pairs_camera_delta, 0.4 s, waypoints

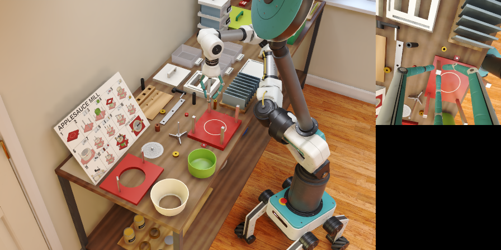R 105 -130 1922, 0 72 69, 73 47 -49, 25, tips 0 -19 200, 17 10 199, -16 9 199. Base. Camera 2119, 0 -73 -69

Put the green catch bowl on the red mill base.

position x=+0 y=-8 z=-7 grip=+5 thumb thumb_x=+0 thumb_y=-2 thumb_z=+0 index index_x=+2 index_y=+1 index_z=+0 middle middle_x=-2 middle_y=+1 middle_z=+0 | base forward=+0 left=+0 turn_left=+0.0
